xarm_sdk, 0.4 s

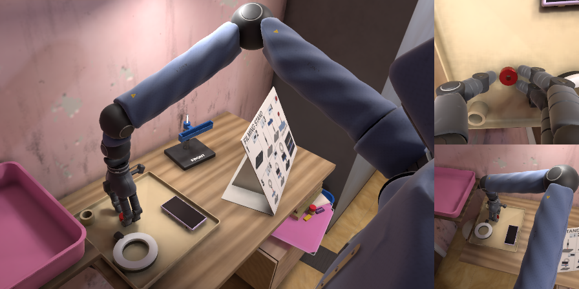R 773 30 27, 0 0 -100, -99 14 0, 36, tips 0 -30 177, 15 28 178, -15 29 178. Base. Camera 120 462 851, 48 -66 -58, -77 -63 8
arm.set_servo_cartesian([773.1, 29.8, 27.4, -180.0, 0.2, -97.8])
arm.set_gripper_position(200)
arm.move_thumb(0.0, -29.8, 176.5)
arm.move_index(15.2, 28.4, 178.3)
arm.move_middle(-15.2, 28.7, 178.4)
base.move(0.0, 0.0, 0.0)

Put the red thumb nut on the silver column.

arm.set_servo_cartesian([772.9, 29.7, 27.8, -180.0, 0.2, -97.8])
arm.set_gripper_position(60)
arm.move_thumb(0.0, -22.2, 176.5)
arm.move_index(15.2, 19.4, 178.3)
arm.move_middle(-15.2, 19.9, 178.4)
base.move(0.0, 0.1, 0.0)
